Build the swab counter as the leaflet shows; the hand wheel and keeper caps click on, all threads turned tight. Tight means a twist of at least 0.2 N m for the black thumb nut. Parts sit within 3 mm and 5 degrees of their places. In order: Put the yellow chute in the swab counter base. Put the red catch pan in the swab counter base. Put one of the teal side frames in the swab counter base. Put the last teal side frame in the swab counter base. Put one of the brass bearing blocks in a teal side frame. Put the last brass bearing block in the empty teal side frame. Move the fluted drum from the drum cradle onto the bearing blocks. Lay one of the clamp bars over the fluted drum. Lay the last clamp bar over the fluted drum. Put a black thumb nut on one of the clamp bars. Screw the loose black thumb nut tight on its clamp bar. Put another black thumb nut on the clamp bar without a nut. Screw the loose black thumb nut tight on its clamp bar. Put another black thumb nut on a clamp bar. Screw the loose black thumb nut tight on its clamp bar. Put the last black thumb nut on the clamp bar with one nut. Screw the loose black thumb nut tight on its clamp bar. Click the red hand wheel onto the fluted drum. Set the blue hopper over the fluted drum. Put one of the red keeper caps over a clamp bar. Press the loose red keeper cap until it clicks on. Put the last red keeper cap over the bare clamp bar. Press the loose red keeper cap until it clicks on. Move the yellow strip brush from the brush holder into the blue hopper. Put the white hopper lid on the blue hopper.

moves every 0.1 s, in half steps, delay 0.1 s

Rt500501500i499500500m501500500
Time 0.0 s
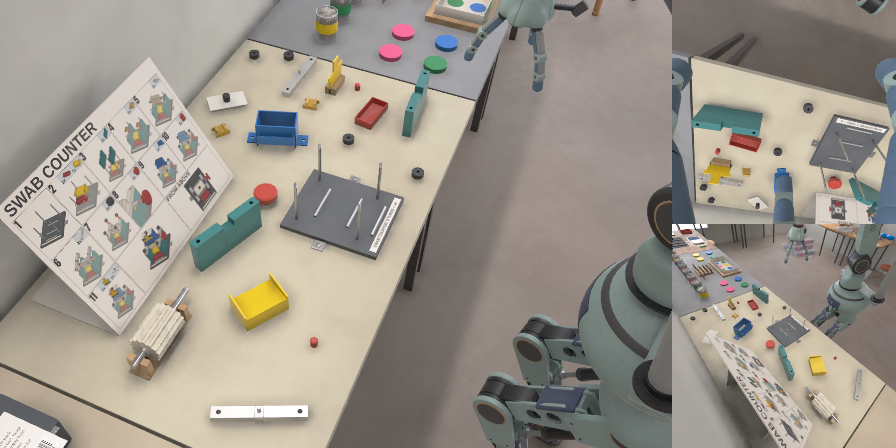C551 R587688500500600499439500421142t500418647i571541647m429541647e627598428

R488506489t500512500i490494500m510494500
R468514473500502500500
R445524453500504500500t500510499i491495499m509495499
R426530440500504500500t500507499i491495499m509495499
R414536429500506500500t500506500i490495500m510495500
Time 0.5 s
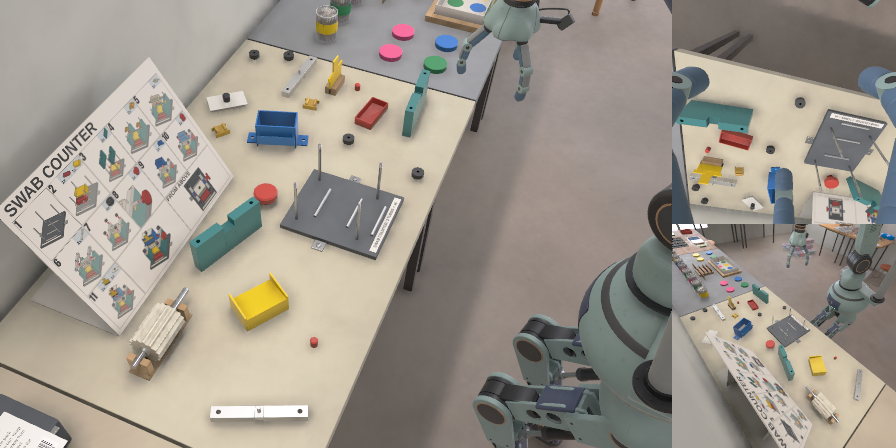C551 R576692491501600500437500422118t500432646i558533647m442533647e625598427

R410538424500506500500t500506500i490494500m510494500
R411536426499506503500t500506500i495497500m505497500
R408534423499508503500t500507500i496497500m504497500
R408532425499508503500t500508500i497498500m503498500
R408532423498508501500t500503501i490494500m510494500
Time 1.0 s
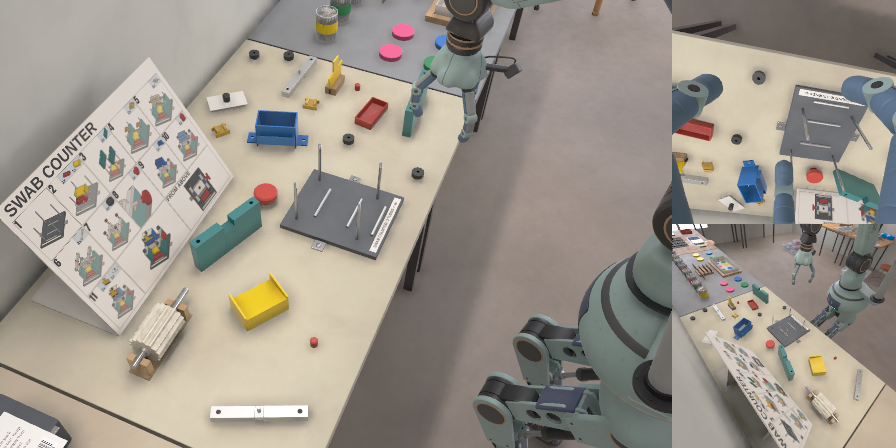C551 R552702470501600500432501426096t500443646i548528647m452528647e617601429

R406532423498508501500t500520499i469482494m531482494
R406534425499508503500t500501500i498499500m502499500
R408536425499510503500t500498500i509505501m491505501
R408536425499510503500t500492500i517510502m483510502
R407540427499508503500
